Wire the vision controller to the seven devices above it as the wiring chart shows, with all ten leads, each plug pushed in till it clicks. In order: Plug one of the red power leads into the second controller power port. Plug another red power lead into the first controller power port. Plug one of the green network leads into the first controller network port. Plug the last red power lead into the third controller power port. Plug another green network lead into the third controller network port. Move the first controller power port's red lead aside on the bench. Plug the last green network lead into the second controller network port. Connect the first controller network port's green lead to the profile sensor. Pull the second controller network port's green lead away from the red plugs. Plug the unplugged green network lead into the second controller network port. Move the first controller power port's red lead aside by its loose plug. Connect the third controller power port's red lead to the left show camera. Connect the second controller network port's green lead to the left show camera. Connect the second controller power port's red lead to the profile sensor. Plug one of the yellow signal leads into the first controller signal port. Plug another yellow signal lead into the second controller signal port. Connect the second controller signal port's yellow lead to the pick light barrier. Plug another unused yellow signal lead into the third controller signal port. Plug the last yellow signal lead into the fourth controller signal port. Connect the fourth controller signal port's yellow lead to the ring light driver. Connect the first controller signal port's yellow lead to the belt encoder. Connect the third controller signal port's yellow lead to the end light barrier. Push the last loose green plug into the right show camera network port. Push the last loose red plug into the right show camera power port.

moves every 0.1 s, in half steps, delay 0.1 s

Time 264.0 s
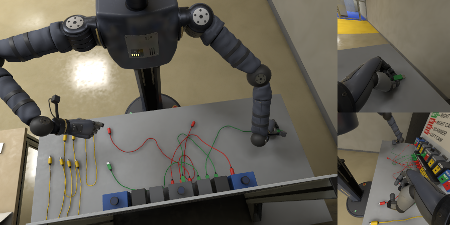C566 R421721338510589545598500479014t517527606i517568608m506544574r490541566l479539560e342656375 L650775346573568490487499401003t516466625i516441626m506456572r490460564l479461558e595686376

L500496500m500500497r500500497l501500497
L500486500m500500497r500500497
L503474500t501484495i503516494m500500497r500500497l500500498
L502464499t500489497i502511497m500500497r500500497l500500498
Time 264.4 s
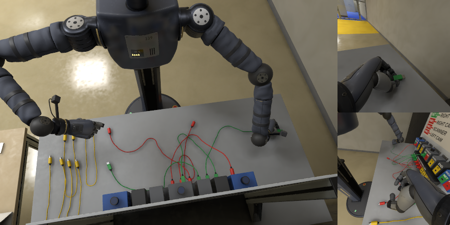C566 R421721338510589545598500479014t517527606i517568608m506544574r490541566l479539560e342656375 L650772346572568490487500401003t516466624i516441626m507456568r490460560l479461554e597684377

L498456501t500491497i501509497m500500497l500499498
L498452501m500500497r500499498
L501468502l500499499
Lm500499498l500499499
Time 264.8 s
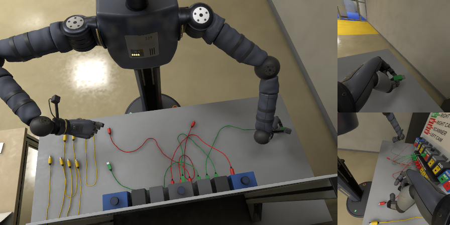C566 R421721338510589545598500479014t517527606i517568608m506544574r490541566l479539560e342656375 L650763346572568490487499401004t515467624i516441626m507456565r491459558l479460552e601678379

Lr499499499
hold
L498498497r499498499l500499500
L493486490
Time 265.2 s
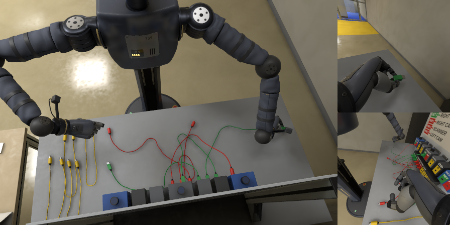C566 R421721338510589545598500479014t517527606i517568608m506544574r490541566l479539560e342656375 L650763346572568490487500401004t515467624i516441626m507455563r490458557l478459552e602677380

L487470479499504498500
L482454469497514492500
L475440459493522488500
L470434452490526483500
